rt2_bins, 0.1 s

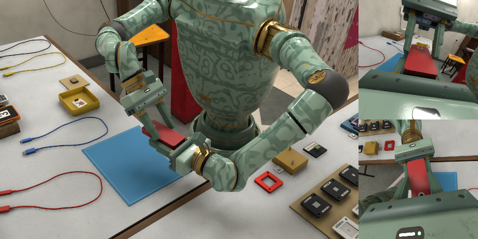R 553 193 140, -8 65 -76, 99 10 -2, 47. L 553 185 110, 11 -99 0, -99 -11 3, 48. Base. Camera 1046 725 717, -58 -56 -60, -71 70 3

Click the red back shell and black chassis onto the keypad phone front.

0 128 128 131 128 128 128 169 128 128 128 128 128 128 168 128 128 128
